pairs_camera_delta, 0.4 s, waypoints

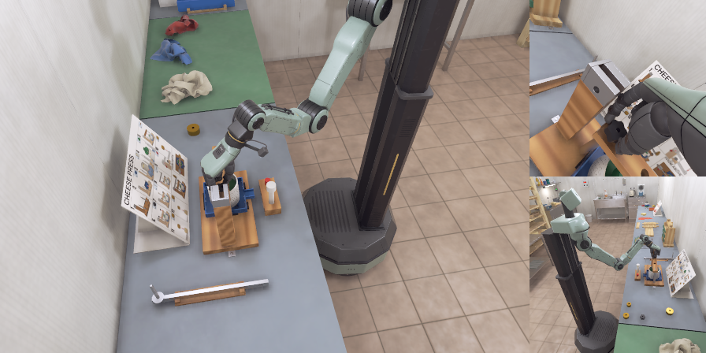R -136 35 1179, 2 65 76, -88 37 -30, 7, tips 0 36 149, 39 72 150, 8 54 83, -13 51 75. Base. Camera 1969, -3 -66 -75

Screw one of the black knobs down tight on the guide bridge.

position x=-1 y=+0 z=+0 grip=-7 thumb thumb_x=+14 thumb_y=+5 thumb_z=-1 index index_x=-9 index_y=-4 index_z=-2 middle middle_x=+0 middle_y=+0 middle_z=+0 ring ring_x=+0 ring_y=+0 ring_z=+0 | base forward=+0 left=+0 turn_left=+0.0
